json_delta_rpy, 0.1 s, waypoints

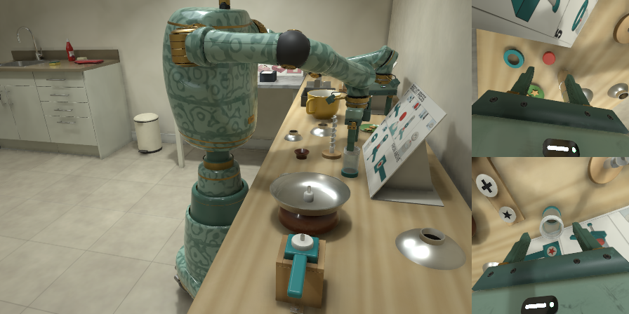R 519 -32 916, 0 -2 -100, 0 100 -2, 84. L 567 293 933, -2 0 -100, -93 -36 2, 62. Base. Camera 625 -1122 1318, -40 83 -39, 91 42 -4

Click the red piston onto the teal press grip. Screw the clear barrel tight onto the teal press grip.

{"right": {"position": {"x": 0.8, "y": -0.2, "z": 0.8}, "rotation": {"roll": 0.9, "pitch": 0.3, "yaw": 0.0}}, "left": {"position": {"x": -1.2, "y": 0.1, "z": -21.9}, "rotation": {"roll": -0.5, "pitch": 0.1, "yaw": 1.4}}, "base": {"forward": 0.2, "left": -0.1, "turn_left": 0.0}}
